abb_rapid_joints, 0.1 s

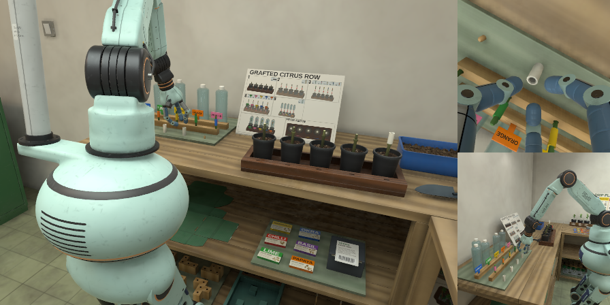R joints -24 40 104 -46 27 -21, 514 156 80, 28 -19 -94, 12 98 -17, 29, tips 0 -22 147, 19 11 146, -20 11 147. Torso joints 306. Base. Camera -594 -481 474, 86 33 -39, 36 -93 2
MoveAbsJ [-24.1,39.6,104.3,-45.5,27.5,-20.7], vmax, fine, tool0;
g_MoveTo 28.8;
Set_thumb [0.0,-22.4,146.7];
Set_index [19.4,10.7,146.5];
Set_middle [-19.7,11.1,146.8];
Set_torso [305.8];
Set_base [0.0,0.0,0.0];

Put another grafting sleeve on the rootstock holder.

MoveAbsJ [-24.1,40.4,103.9,-46.1,27.2,-20.4], vmax, fine, tool0;
g_MoveTo 29.1;
Set_thumb [0.0,-22.6,146.8];
Set_index [19.2,10.3,146.5];
Set_middle [-19.1,11.4,147.1];
Set_base [0.1,-0.1,0.0];
